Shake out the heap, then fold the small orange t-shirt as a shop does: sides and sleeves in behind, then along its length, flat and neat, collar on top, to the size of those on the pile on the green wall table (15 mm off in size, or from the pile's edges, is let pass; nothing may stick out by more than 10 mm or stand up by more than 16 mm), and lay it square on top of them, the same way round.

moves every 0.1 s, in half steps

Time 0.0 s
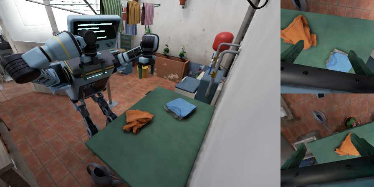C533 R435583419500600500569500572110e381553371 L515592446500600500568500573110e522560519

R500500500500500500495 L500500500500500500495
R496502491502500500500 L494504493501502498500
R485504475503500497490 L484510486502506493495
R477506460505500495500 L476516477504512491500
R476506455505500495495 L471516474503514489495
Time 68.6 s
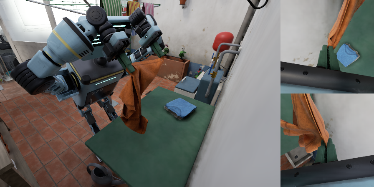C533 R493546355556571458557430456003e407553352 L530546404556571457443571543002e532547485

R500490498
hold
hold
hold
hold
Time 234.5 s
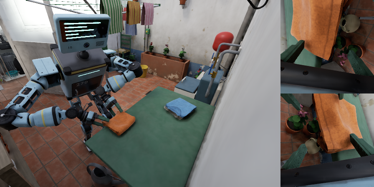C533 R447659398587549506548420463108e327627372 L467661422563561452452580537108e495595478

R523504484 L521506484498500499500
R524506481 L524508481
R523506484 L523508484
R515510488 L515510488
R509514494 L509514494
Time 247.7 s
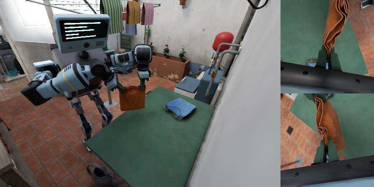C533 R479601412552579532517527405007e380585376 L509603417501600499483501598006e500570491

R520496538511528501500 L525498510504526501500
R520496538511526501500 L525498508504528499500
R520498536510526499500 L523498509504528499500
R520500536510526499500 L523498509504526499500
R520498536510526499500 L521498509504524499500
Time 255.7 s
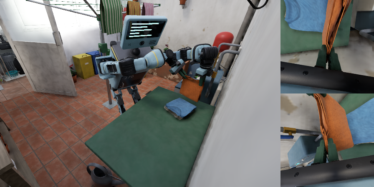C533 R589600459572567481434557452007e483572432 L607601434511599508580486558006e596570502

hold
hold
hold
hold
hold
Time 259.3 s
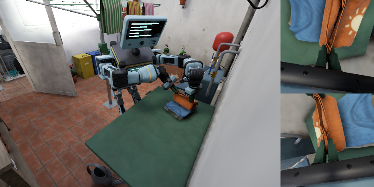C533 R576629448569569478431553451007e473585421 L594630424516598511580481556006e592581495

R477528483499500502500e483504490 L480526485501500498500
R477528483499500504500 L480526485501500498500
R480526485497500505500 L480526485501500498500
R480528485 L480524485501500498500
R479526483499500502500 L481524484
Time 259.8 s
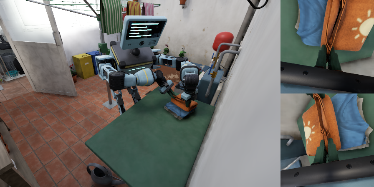C533 R570636444567571477429550450007e468588418 L588637420518598513580478556006e586585490

R477524483 L481522482
R480522487 L480520485
R480520487 L480518487
R482518488 L482516488
R484516487 L486514487
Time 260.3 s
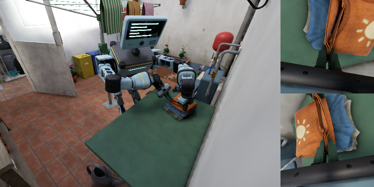C533 R565641440567571477429550450007e463592415 L583641416518598513580478556006e581588486

R490510492 L492508492
hold
hold
hold
R497502497503500497500e493500498 L497500497501502498500
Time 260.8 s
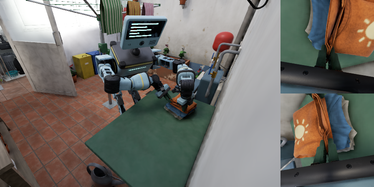C533 R564642439567571477430551450007e461592415 L583642415518598513580478556007e580588485

R495502495507500494500e484508494 L494500493503502495500
R492500494510500489500 L492500492505500495500
R492502494510500489500 L492500494505500495500
R492502494509500487500 L495502495502500493500
R495502495509500487500e473518492 L497502495502500493500
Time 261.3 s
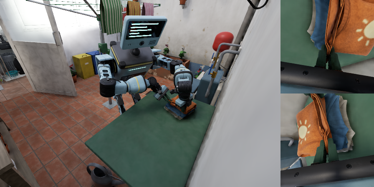C533 R562642438574565483436562454007e455597412 L581642414524596516578471555006e574589482

hold
R498502499
L500500500
hold
hold
R507492504 L507494504499500502500
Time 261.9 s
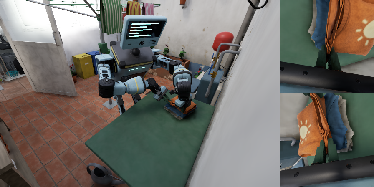C533 R562642438576563483437563455007e453598412 L580642414524596517578470555006e572589481

R515484511500502502500 L515486509497500505500
R520476515499502504500 L522478513497498505500
R523472517 L522476515497500505500
R525468518497500503500 L525472518497500505500
R526468520497500505500e537468515 L526470520497500505500
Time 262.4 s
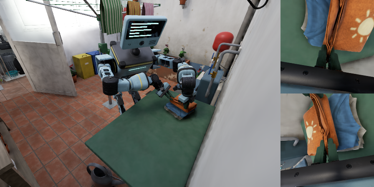C533 R567636441574565482435561455006e460594414 L586637417520597514579475556006e581585486

R528464522497500505500e537466517 L526466520497500505500
R529462524e534466518 L528464520497500505500
R531460523499500502500 L528462520497500505500
R531460523499500502500 L528464522497500505500
R531462525499500502500 L528464522497500503500
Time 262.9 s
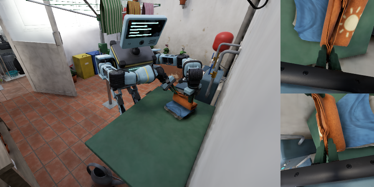C533 R575626447572567481433558454006e470585420 L593627423516598512580480557006e589580493

R531460525 L530462521497500503500
R531462523 L528462522
R528462522 L530462521499500504500
R528464522 L528466520497500505500
R526468520e525474525 L528468520497500505500
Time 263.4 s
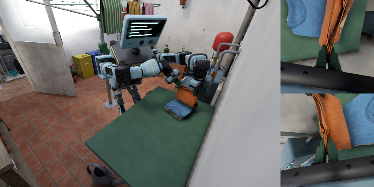C533 R583616453571567480433558454006e478580426 L601617428512599509581485557006e595576499

R526470520e522478523 L525470518
R521472517 L523472517
R519474516 L518474514
R516480513 L516480513
L510490506
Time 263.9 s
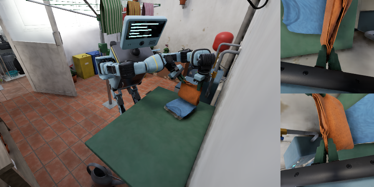C533 R589609458571567481433558454006e483576431 L606610433511599509581486557006e598573503

R502496501
L500500498
hold
hold
hold
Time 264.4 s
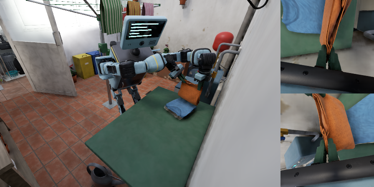C533 R589608458571567481433558454006e484576431 L607610433511599509581486557006e598573503

hold
hold
L500500500498500500500
hold
L500500500
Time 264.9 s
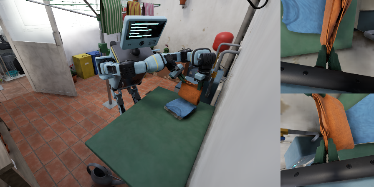C533 R589608458571567481433558454006e484576431 L607610433511599508581486557006e598573503

hold
hold
hold
hold
hold
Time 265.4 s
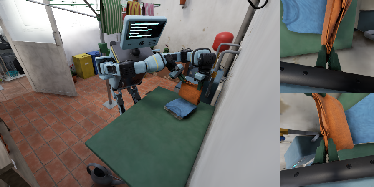C533 R589608458571567481433558454006e484576431 L607610433511599508581486557006e598573503

hold
hold
hold
hold
hold
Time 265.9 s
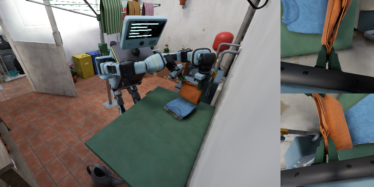C533 R589608458571567481433558454006e484576431 L607610433511599508581486557006e598573503

R498508500498498500500 L498508500
R496516501 L498516499
R496520499 L497520497
R493520496 L495520495500502498500
R490522492 L490522494
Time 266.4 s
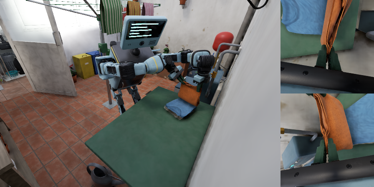C533 R588612457571567480433557453006e483578430 L606613432511599508581486557006e599575503

R487524491501500498500 L487524491501500498500e494502493
R485524489 L486524487
R485524489501500498500 L484522487501500498500
R482526488 L482524488501500496500
R482526488502500500500 L482526486501500496500
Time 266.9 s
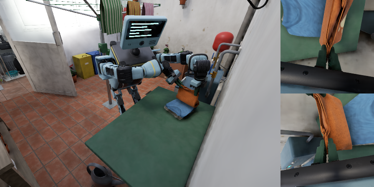C533 R584619455573566481434559453006e479582426 L602620430514599509580483557006e597576501

R481524484501500498500 L482526486503500497500
R480526485501498498500e477510483 L482526486503500497500
R478526485501500498500 L482526486501500496500
R478526485503500497500 L482526486501500496500
R480526485 L481526484503500495500
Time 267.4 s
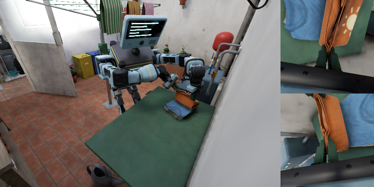C533 R579626451574564482436561454006e473586421 L597627426517598512580479557006e593579496

R479526483503500497500 L481524482503500495500
R478526485 L480524485503500495500
R478526485501500498500 L480524487503500495500
R480524487501500498500 L482524486
R480526487503500497500 L481522484503502497500
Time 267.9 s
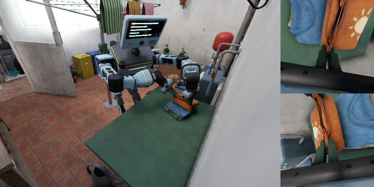C533 R573633446576563483437563455006e466592417 L592633422521597514579474556006e587583491

R481524484e474516488 L482522486503500495500
R482524486503500497500e474514488 L482522486503500495500
R482520486503500495500 L482518486503500495500
R482520488503500497500 L482516488503500495500
R482516488503500497500 L484514487503500495500
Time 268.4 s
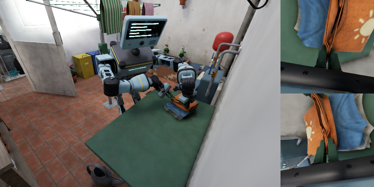C533 R568638443578561485439567457006e459597414 L587639418525595517578469555006e580586486

R483516490503500495500 L484514487
R484512487 L486512487501500496500
R487510491503498497500 L487510489501500496500
R493506496
hold
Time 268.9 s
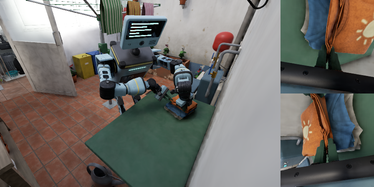C533 R565641440580559486442569458007e454601412 L583642416528594519577466555006e574588482

R500500500
hold
L500500498
R498500499503502495500 L500500498501502498500
R495498497506502492508 L497500497505502497507
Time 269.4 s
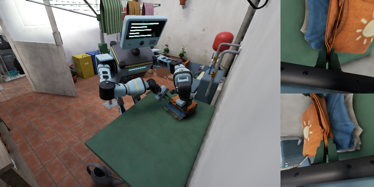C533 R565641440581557486443571459007e453602412 L584641416529594520577465554009e574588482

R495496497508500490500e483512496
R495494497506500492511 L497500497502500500509
R495494495505500495500 L497498497
R492494494503500495508 L495498495500500500510
R487494491 L492500494498500500500
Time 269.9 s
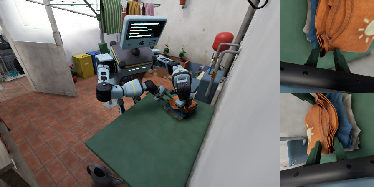C533 R563640439584553489447576463030e449605411 L582641414529593521577464553033e569589480

R485494491502500500507 L490502492497500503510
R483494492 L488502493497500505500
R482496492500500500505 L487502491497500505507
R481498488 L484502487
R479498489e474494496 L484502487497500505504
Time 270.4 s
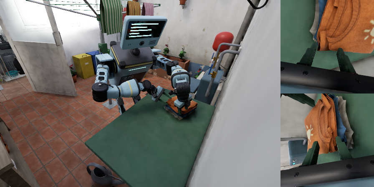C533 R558639436584553489447577463042e443604410 L579642412526595519578468554054e566590479

R479498489e474490496 L485500489495500505500
R483498492e479496497 L489498490495500505500
R491500496e489498499 L495500495497500505500
R496500499500500500503
R500500500 L500500500
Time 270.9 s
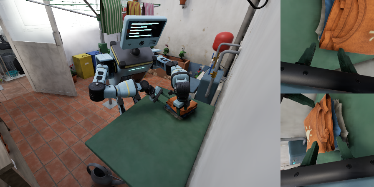C533 R555639435584553489447577463045e439603410 L577642410522596516579473555054e565590479

hold
hold
hold
R502492501492500510497 L500494500495500505496
R507486502485498522492 L502486501491498513488
R514482507480498528500e554426509 L508480508488498518500
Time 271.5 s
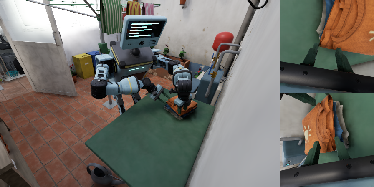C533 R556637435579560486440568458037e443598410 L577640410517598512580480557042e570588480

R519486510477500531494e566424516 L514480513488500518491
R526490514477500531500e581434527 L520484520488500518500
R531492517477500531494e585444532 L524488523488500518492
R534498520479502530500 L527496526489500515500
R534502520479502530495 L527504524493500512495
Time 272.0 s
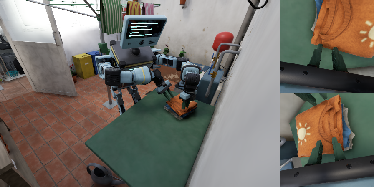C533 R563635439559576472425539447020e463581417 L583637416502600501581498558020e588586491

R530508519479500530500 L522512521
R524510514479500530500e573468551 L517516516499500502500
R515514511480500528500e561480546 L509520510
R510516508481500523500e549490539 L505522505
R505516505486500518500 L504518499
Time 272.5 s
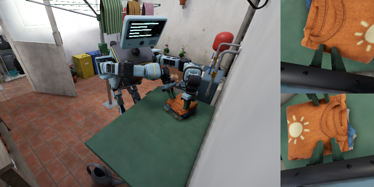C533 R568638443539582458419509442020e481575429 L586642419500600500581500558020e595589496

R502514501491500513500 L502516500
R500508500495500505500
hold
hold
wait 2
R500504500 L500502500
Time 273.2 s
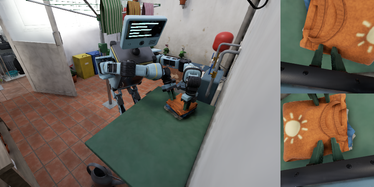C533 R569640443536582455419504442020e484575432 L586643419500600500581500558020e595590496

R500508500 L500504500
R500510500 L500506500
R500510500
R500510500 L500504500
R500508500 L500504500
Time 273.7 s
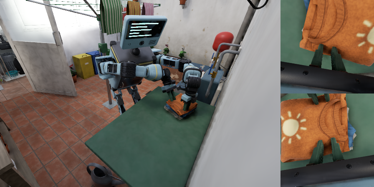C533 R569642443536582455419504442020e485577432 L586644419500600500581500558020e595590496

R500506500
hold
hold
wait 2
R500496498
R500494498
